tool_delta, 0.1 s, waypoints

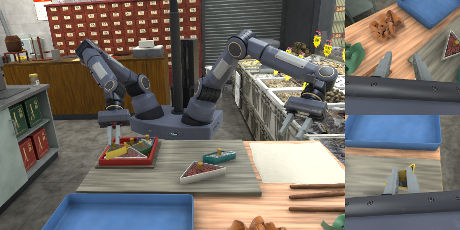R -226 395 839, 5 65 -76, -100 -1 -7, 14. L 334 339 722, -62 59 -51, -64 0 77, 40. Camera 538, -2 34 94, 100 5 0

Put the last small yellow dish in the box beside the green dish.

R488467485521500483487 L500500500499500501500
